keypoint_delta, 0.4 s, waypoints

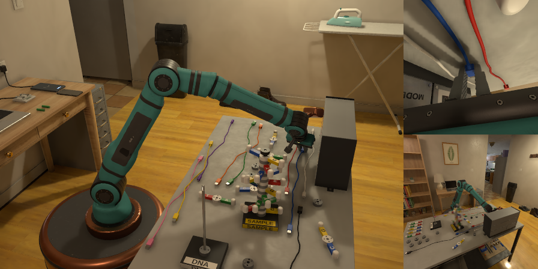R 433 881 1434, 31 83 47, -84 1 55, 15. Base. Camera 897, -1 49 87, 100 2 0

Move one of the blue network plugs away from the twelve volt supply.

R492352488486495521510495503 B500500500
